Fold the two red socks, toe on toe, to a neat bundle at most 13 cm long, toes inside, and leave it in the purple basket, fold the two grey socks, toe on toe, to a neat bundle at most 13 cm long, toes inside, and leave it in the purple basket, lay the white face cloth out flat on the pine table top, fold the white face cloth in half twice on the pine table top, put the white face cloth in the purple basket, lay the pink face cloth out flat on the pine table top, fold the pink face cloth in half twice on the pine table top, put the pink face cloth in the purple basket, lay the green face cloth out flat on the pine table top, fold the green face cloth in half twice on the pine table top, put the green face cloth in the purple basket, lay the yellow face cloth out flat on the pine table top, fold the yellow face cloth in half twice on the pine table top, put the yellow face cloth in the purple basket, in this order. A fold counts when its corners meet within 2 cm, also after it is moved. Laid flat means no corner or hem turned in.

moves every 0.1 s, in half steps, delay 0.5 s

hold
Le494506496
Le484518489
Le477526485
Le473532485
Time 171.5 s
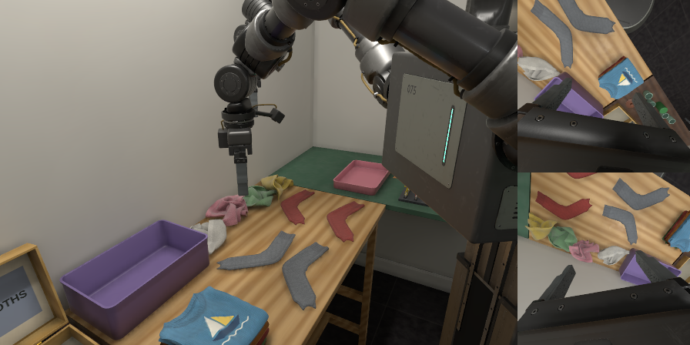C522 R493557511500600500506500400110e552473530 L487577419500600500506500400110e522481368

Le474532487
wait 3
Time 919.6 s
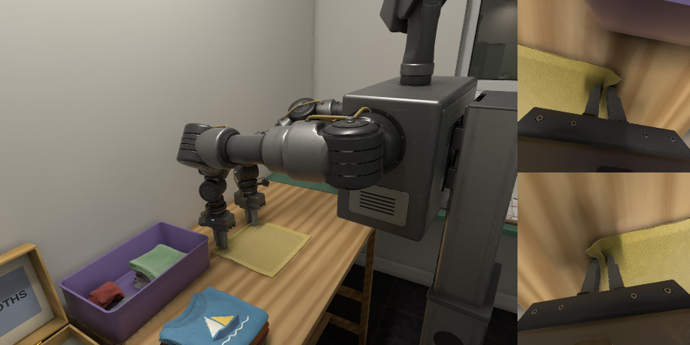C522 R487666525506600496582493443013e536566530 L462666489506600496418507557014e462562441

hold
hold
hold
hold
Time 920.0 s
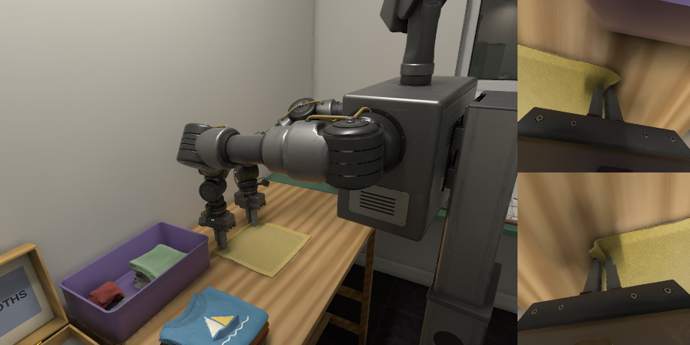C522 R487666524506600496582493443009e536566530 L462666489506600496418507557006e462562441

R504498498502500502500 L502494498502500502506
R508488496502500504500 L506486496504500502500
R512480494502500506500 L510478492504500504500
R514472491502500506500 L514472491504500504500e485474483
R514468489502500506500 L516468489504500504500e485470481
R518464489502500506500 L518466487506500504500e483468481
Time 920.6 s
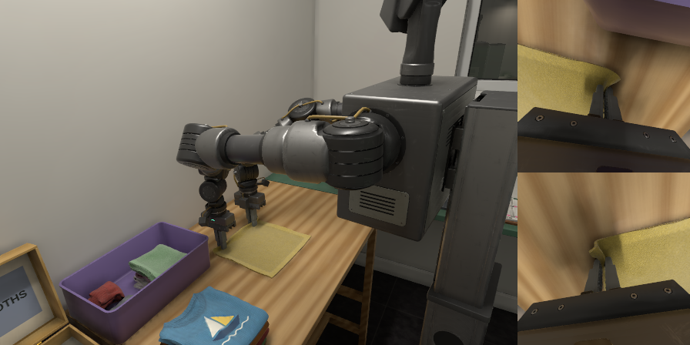C522 R487666524506600496582493443007e536566530 L462666489506600496418507557004e462562441

R525460483504500508500 L523460483508500506500
R531452477506500510500 L531452479508500508500
R537448473508500512500 L537448473510500510500
R541448471507500514500e527458535 L543448470510500512500
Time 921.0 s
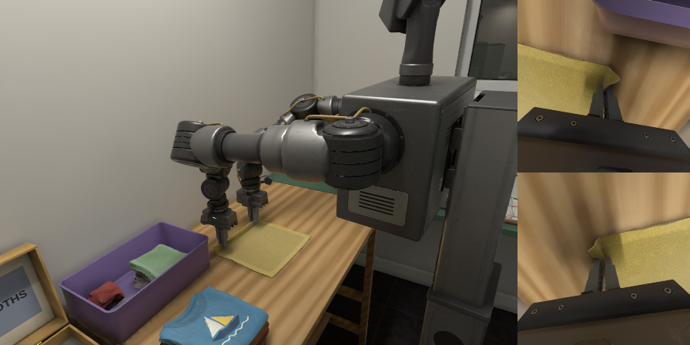C522 R489663523503600497582496443007e539563536 L464662487504600498418504557005e459559438

R543456472507500514500 L543456470512500512500
R543464470507500514500 L541464469512500512500
R543472470507500514500 L543472472512500512500
R543480470507500514500 L543478470510500512500
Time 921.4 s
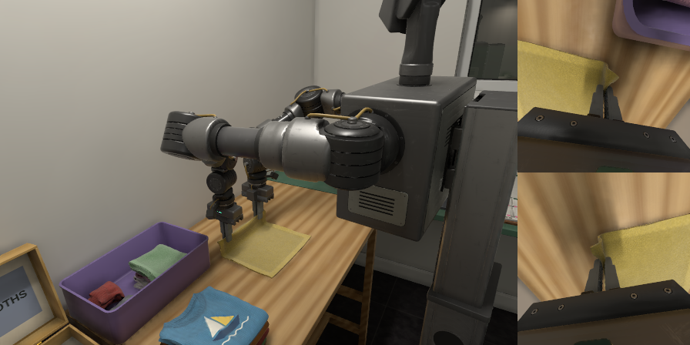C522 R493655520497600500582502443007e544557543 L468655484499600503418498557004e455552433

R545494470507502514500 L547496468510500512500e511496520
R547510468509502516500 L547512466511500514500e519508535
R547524466509500516500 L547524468511498514500
R545530468509500514500 L545528468511498514500
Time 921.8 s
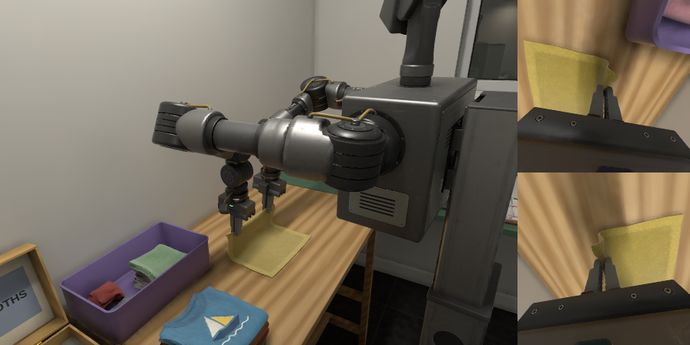C522 R501646514487599505581514443007e549550549 L476646478491599511418486556004e453546428

R537530473508500510500 L537528473510500512500
R531528477506500508500 L531528477506500508500
R527528481504500506500e481524471 L525528481504500506500
R525528483504500506500e475510463 L525528483504500506500
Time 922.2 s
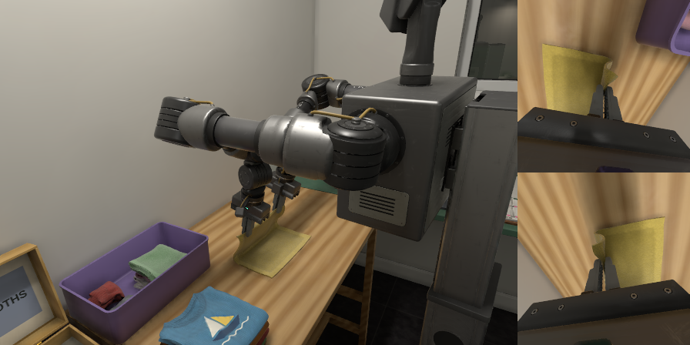C522 R510644508477597511578525443007e549549550 L485644472482597518420475555004e455544432

R523528485506500506500e466504455 L523528485506500508500e544522552
R520526487506500506500e472510455 L520526487e552508554
R518526487 L518526487502500504500e544510544
R518524489 L516524489
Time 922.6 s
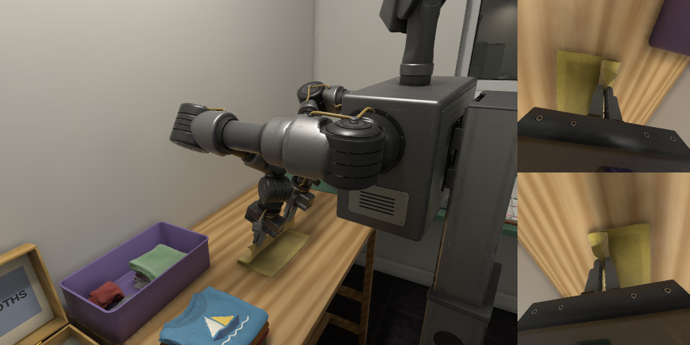C522 R518650503469594516576535445007e545555545 L493649467474594524422465552004e461551441

R516522489 L516524489
R514522489 L514522489
R512520490 L512518490
R510516492 L510514492
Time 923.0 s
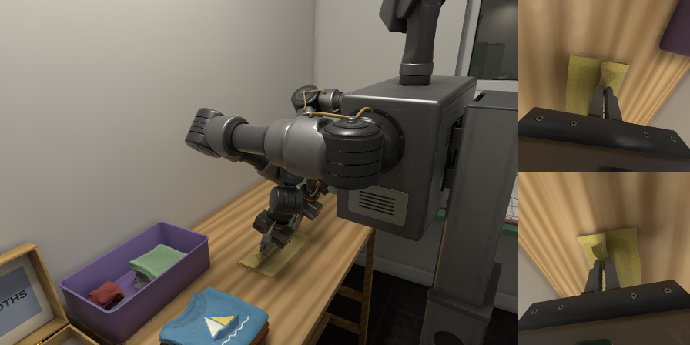C522 R522655500464592519574540446007e540557537 L497655464470592527424460551004e468555450

L506510496
L502504498
hold
hold
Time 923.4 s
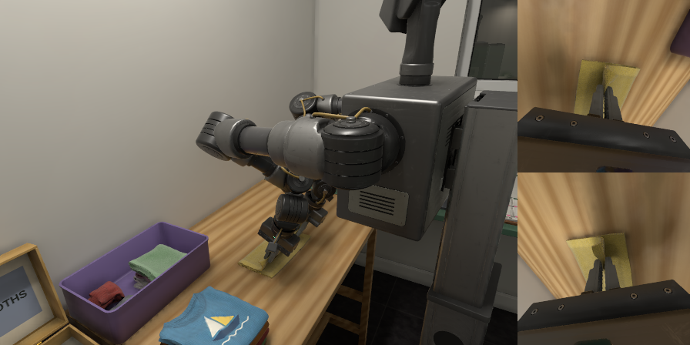C522 R525660497464591519574540446007e538562534 L500660461470591527424460551004e473560454

R502500500500502500504 L502498500500500500510
R504500500500502502515 L502498498500498502518
R504498498498500502500 L504498498
R504498496498498500507 L504500498500500500518
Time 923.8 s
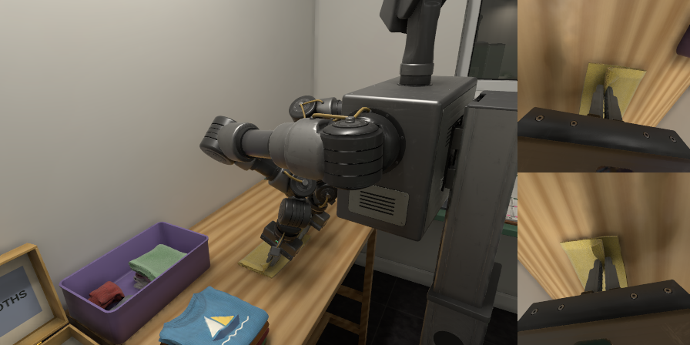C522 R527662496464591519574540446007e538565533 L502662460470591527424460551004e475562455

R506498494498500498500 L508498496498500498500
R510498492496500494500 L510498492496500496500
R514496489496500494500 L514498489496502494500
R518496489496500492504 L516498489494500492504
R518498489494498492500 L518496489494500492500
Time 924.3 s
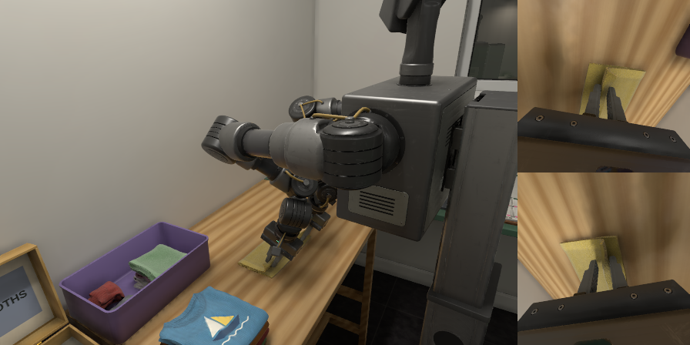C522 R527662496464591519573541446022e538565532 L502662460469591527424459550020e476562456

R518496489494498492500 L516496489494500492500
R516492489494500492500 L516492489494502492500
R516488489492500490500 L516488489492500490500
R514486491492500488500 L514486489492500488500
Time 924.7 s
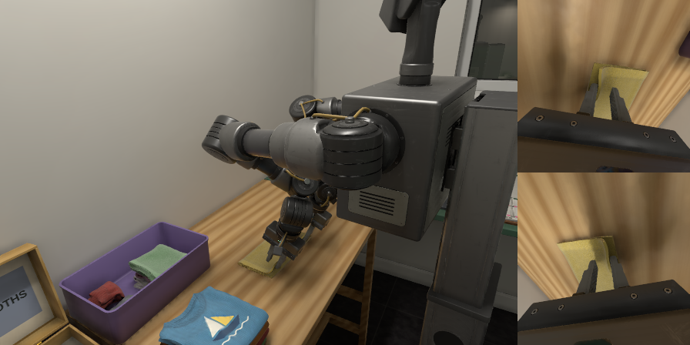C522 R529661495466593517575537445024e538564533 L504661459471592525423462551024e476562456

R514488493492500488503 L514488491492500488503
R508492494494500492500 L508492494494502492500
hold
hold
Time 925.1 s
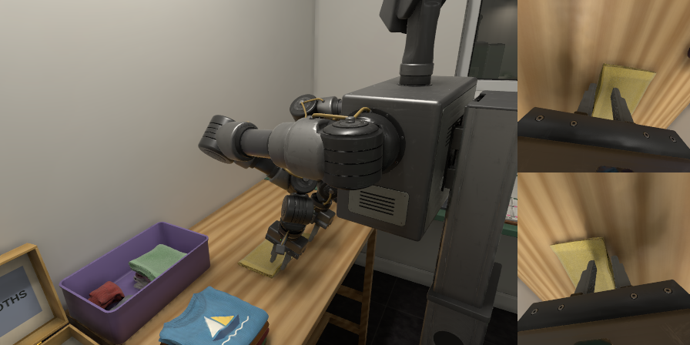C522 R533661493471595513577531444028e539564534 L507660457477595521421469553028e474561454

hold
hold
hold
R509484516500500498503 L502488506496512500500
